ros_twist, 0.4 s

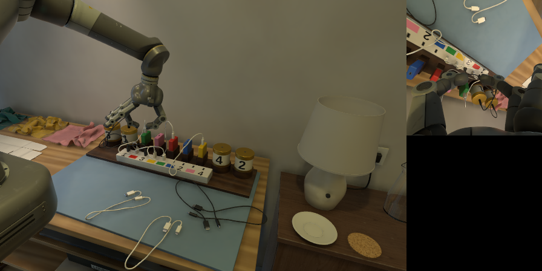R 658 87 220, -8 19 -98, -57 79 20, 22, tips 0 -24 158, 30 124 157, 0 22 160, -30 124 158. Base. Camera -74 -423 627, 84 30 -45, 36 -93 4

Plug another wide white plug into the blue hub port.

twist: {linear: {x: -0.117, y: -0.042, z: -0.015}, angular: {x: 0.03, y: 0.44, z: -0.92}}
gripper: {position: 0.022}
thumb: {thumb_x: 0.000, thumb_y: 0.000, thumb_z: 0.000}
index: {index_x: 0.000, index_y: 0.000, index_z: 0.000}
middle: {middle_x: 0.000, middle_y: 0.000, middle_z: 0.000}
ring: {ring_x: 0.000, ring_y: 0.000, ring_z: 0.000}
cmd_vel: {linear: {x: 0.000, y: 0.000}, angular: {z: 0.000}}
